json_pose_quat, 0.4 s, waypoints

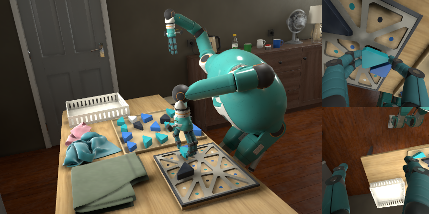R 299 -400 1093, 0 0 -100, 0 100 0, 126, tips 0 -75 146, 12 74 147, -12 74 147. L 445 478 817, 1 1 -100, 41 -91 0, 56, tips 0 37 145, 12 -36 146, -12 -37 146. Base. Camera 658 1480 1361, -12 -94 -33, -98 16 -9
{"right": {"position": [0.299, -0.400, 1.093], "rotation": [0.000, 0.001, 1.000, 0.000], "gripper": 0.126, "thumb": [0.000, -0.075, 0.146], "index": [0.012, 0.074, 0.147], "middle": [-0.012, 0.074, 0.147]}, "left": {"position": [0.445, 0.478, 0.817], "rotation": [0.002, -0.977, -0.212, -0.004], "gripper": 0.056, "thumb": [0.000, 0.037, 0.145], "index": [0.012, -0.036, 0.146], "middle": [-0.012, -0.037, 0.146]}, "base": [0.000, 0.000, 0.000]}

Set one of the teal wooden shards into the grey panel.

{"left": {"position": [0.444, 0.477, 0.808], "rotation": [0.001, -0.977, -0.212, 0.002], "gripper": 0.041, "thumb": [0.000, 0.027, 0.143], "index": [0.012, -0.029, 0.146], "middle": [-0.012, -0.029, 0.145]}}
